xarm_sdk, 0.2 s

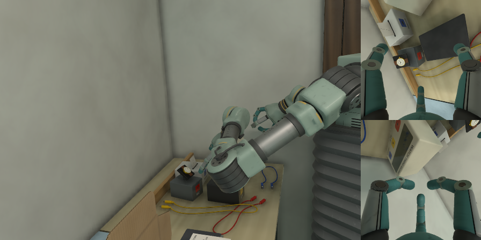R 527 41 253, 77 28 -57, 34 58 74, 29, tips 0 -22 133, 20 11 133, -19 11 133. L 487 301 164, 53 0 -85, -67 -61 -42, 142, tips 0 81 147, 70 -40 147, -69 -40 147. Base. Camera -414 1008 625, 83 -51 -24, -54 -84 -8
right.set_servo_cartesian([527.0, 41.0, 253.0, 127.7, 20.2, 125.2])
right.set_gripper_position(171)
right.move_thumb(0.0, -22.4, 132.9)
right.move_index(19.7, 11.1, 132.7)
right.move_middle(-18.9, 10.9, 132.7)
left.set_servo_cartesian([486.7, 301.3, 163.7, -153.7, -19.0, -56.6])
left.set_gripper_position(850)
left.move_thumb(0.0, 80.8, 146.6)
left.move_index(69.7, -40.2, 146.9)
left.move_middle(-69.5, -40.2, 146.5)
base.move(0.0, 0.0, 0.0)

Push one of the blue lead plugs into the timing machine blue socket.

right.set_servo_cartesian([526.5, 40.7, 253.3, 127.7, 20.2, 125.2])
right.set_gripper_position(172)
right.move_thumb(0.0, -22.2, 132.8)
right.move_index(20.1, 10.9, 132.5)
right.move_middle(-19.1, 11.1, 132.9)
left.set_servo_cartesian([486.4, 301.3, 163.9, -153.6, -19.0, -56.6])
left.move_thumb(0.0, 80.7, 146.7)
left.move_index(69.8, -39.8, 146.4)
left.move_middle(-69.8, -40.8, 146.4)
base.move(10.5, 10.7, -5.4)
